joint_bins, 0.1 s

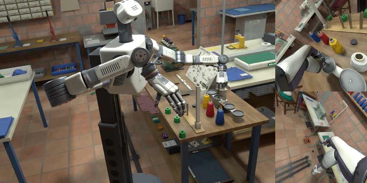R joints 65 110 -39 135 -92 79 -132, 360 -419 476, 0 -1 -100, 96 -29 0, 96, tips 15 -12 123, 21 106 124, 4 106 125, -13 107 122, -28 104 102. L joints 40 45 -22 45 84 -96 -108, 528 468 113, 0 -1 -100, -2 100 -1, 0, tips 22 -39 123, 24 -56 126, 5 -49 123, -10 -42 57, -22 -41 51. Torso joints 830. Base. Camera 549 -1262 976, -31 84 -44, 95 30 -10

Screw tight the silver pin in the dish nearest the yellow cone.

128 128 128 128 128 128 128 255 128 128 128 128 128 128 128 128 128 128 128 128 128 128 128 128 128 128 128 128 128 128 9 128 130 128 128 126 128 128 126 128 128 128 128 128 128 128 128 128 128 128
